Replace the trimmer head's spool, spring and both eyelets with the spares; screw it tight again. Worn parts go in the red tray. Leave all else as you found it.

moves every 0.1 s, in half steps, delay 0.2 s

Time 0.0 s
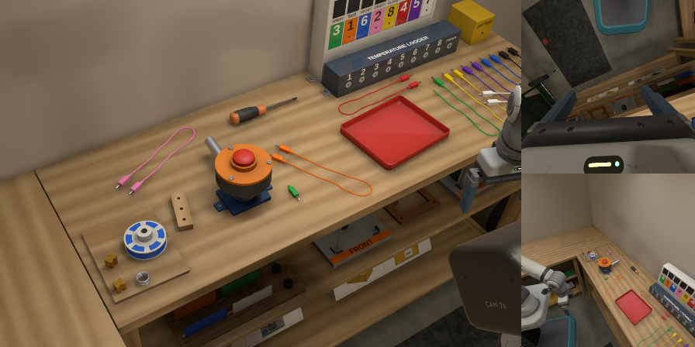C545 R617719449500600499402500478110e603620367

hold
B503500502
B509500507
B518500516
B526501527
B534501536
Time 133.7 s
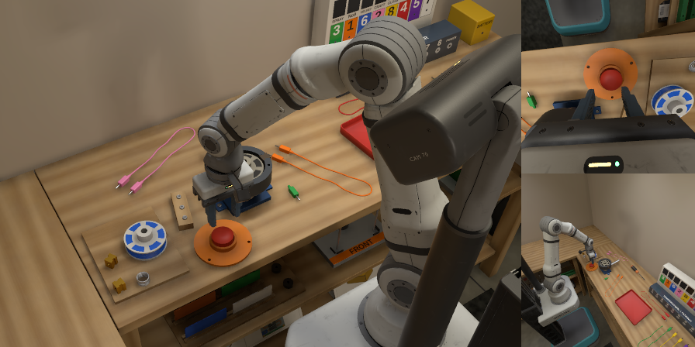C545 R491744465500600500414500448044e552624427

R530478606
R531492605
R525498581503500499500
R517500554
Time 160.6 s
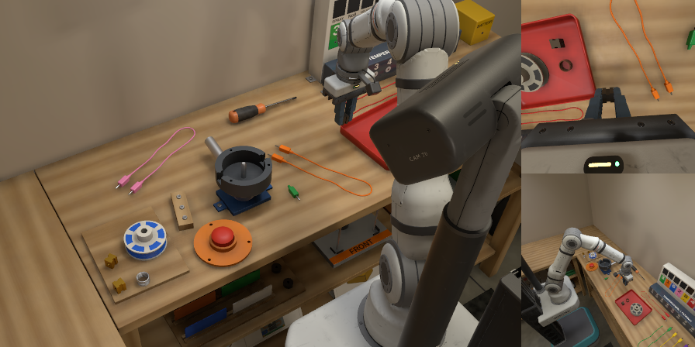C545 R565748544499600499415499447018e572637468

R543558533
R519556515
R505550503
R498534499
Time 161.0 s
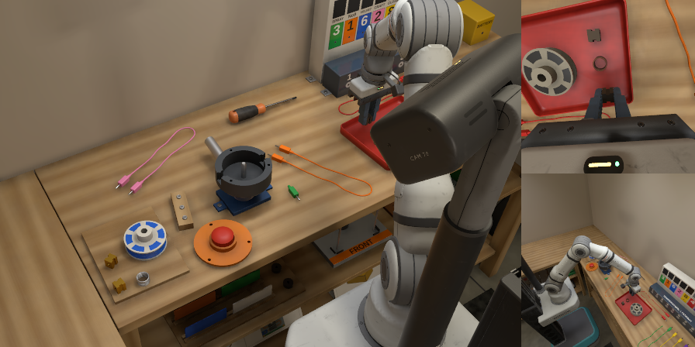C545 R576760551500600499415499447018e576645478

R498518499500500500512
hold
R500500500
hold
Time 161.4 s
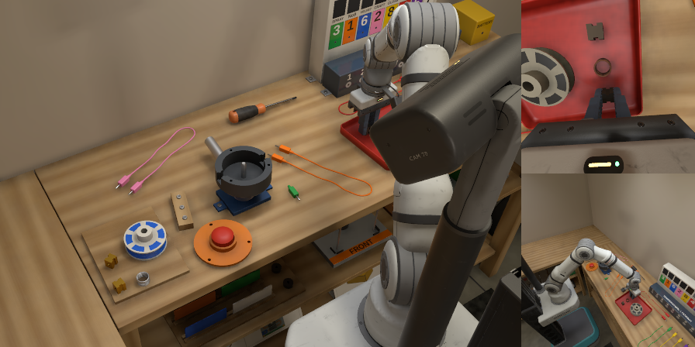C545 R575765551500600500415500447022e576647480

hold
hold
R500488500
R498476499
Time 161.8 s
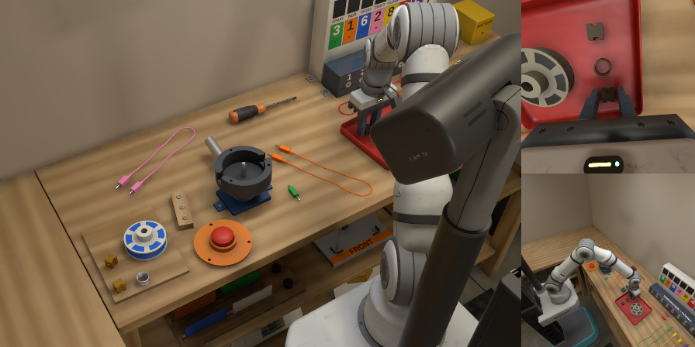C545 R575765551500600500415500447030e576647480

R493456496
R483444486
R459444468500496500500
R435454450500492500500
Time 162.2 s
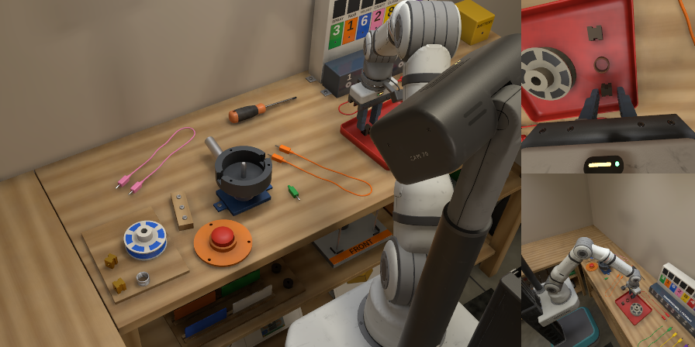C545 R574756550500600500415500447030e575643475

R417462438500490500500
R407466431500490500500
R403466429500490500500
R402466428500490500500
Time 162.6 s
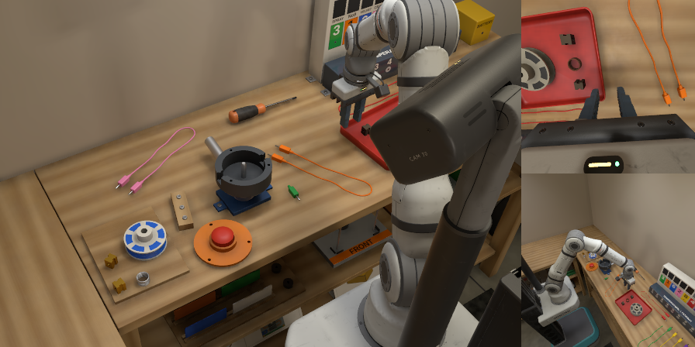C545 R557748538500600500419500441030e568634463

R402468428499490502500
R403468426499490502500
R403468426499490502500
R402470428499490502500
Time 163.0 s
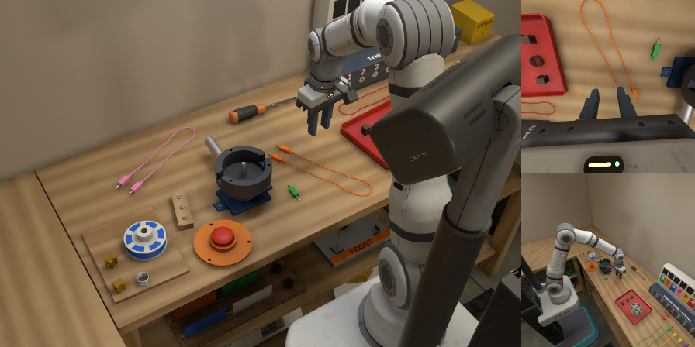C545 R537741522500600501424501436030e562629450

R402478428499490502500
R400486427500490500500
R398492425500490500500
R397498424499490502500
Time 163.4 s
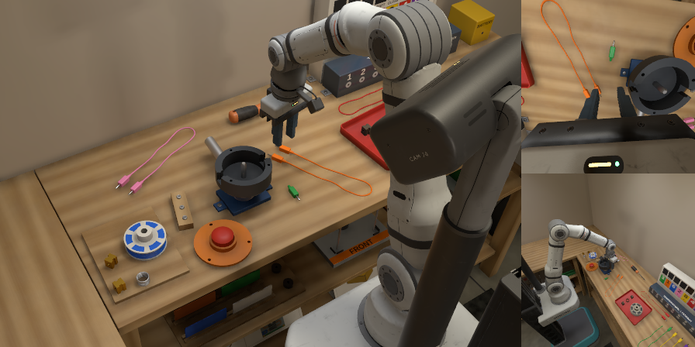C545 R516736506500600501428501430030e557626441

R397500424497490501500
R397500424497488501500
R397502424499488502500
R398506425499490502500
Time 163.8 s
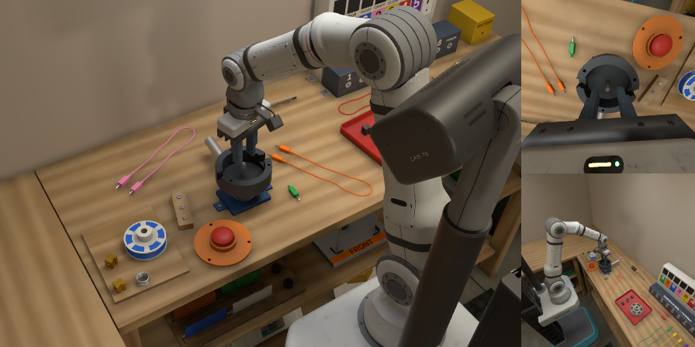C545 R492736488501600500435501424030e550626436

R397512427499490502500
R397520427499490502500
R400526427499490502500
R400532427499490502500
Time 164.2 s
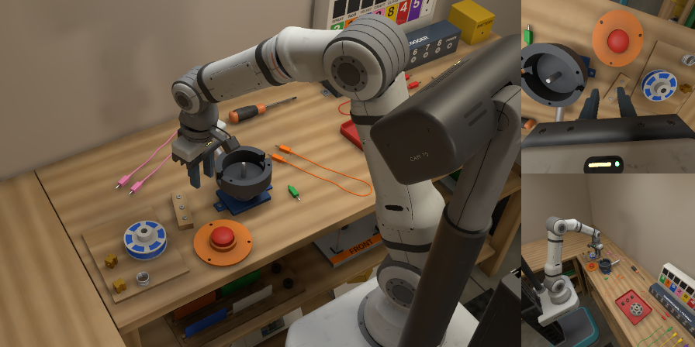C545 R473738474501600500440501420030e540629433

R400536427499490502500
R399536428499490502500
R402536430500490500500
R408536432500490500500
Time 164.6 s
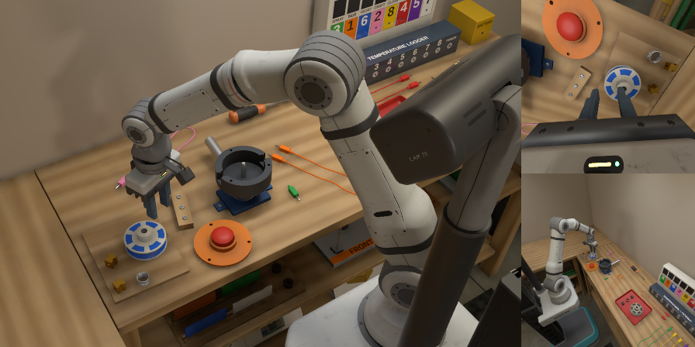C545 R453745459500600500446500416030e525635431

R423540442499490502500
R441540456499492502500
R463532476
R482522488499498502500
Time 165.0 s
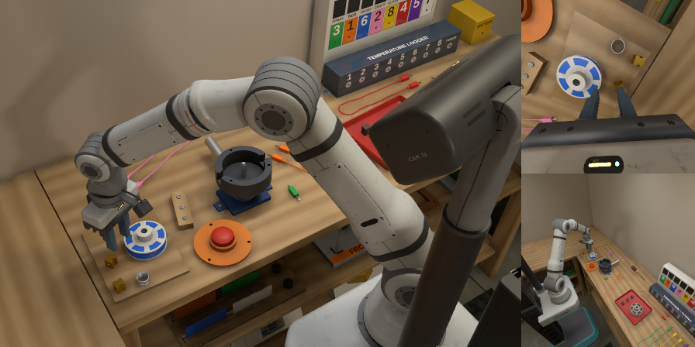C545 R436753446501600500452500412030e512644427

R495512497
hold
hold
hold
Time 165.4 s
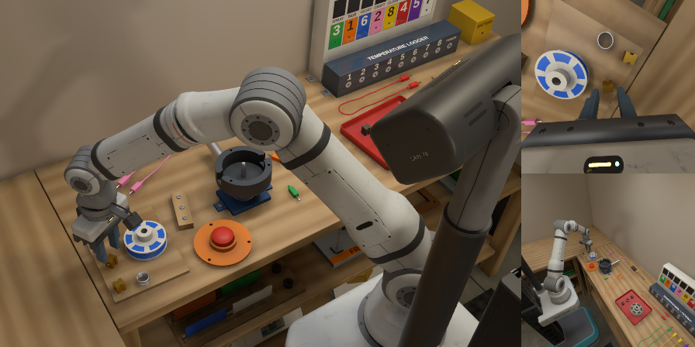C545 R434756445500600500453500412030e509646427

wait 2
R500506500500496500500
R500516500500494500500
R502528501500494500500
R502532501
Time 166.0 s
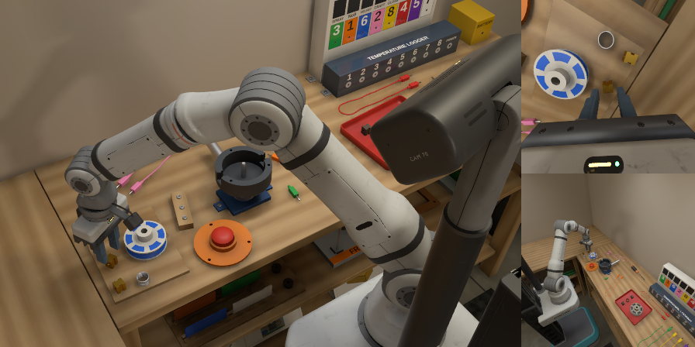C545 R434758445500600500455500411030e509647427

R500526500
R500516500
R500506500
hold
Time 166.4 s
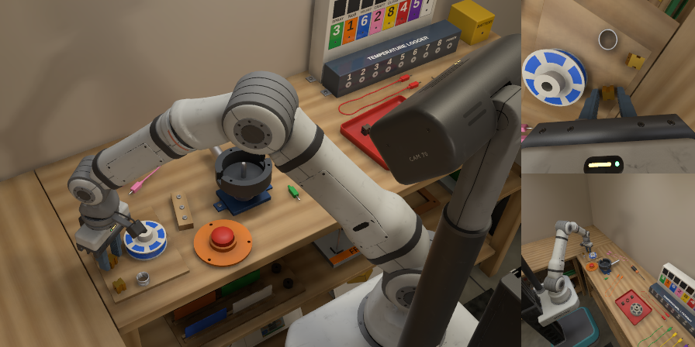C545 R434763445500600500456500410030e507649428

R500500500502500501470
hold
hold
hold
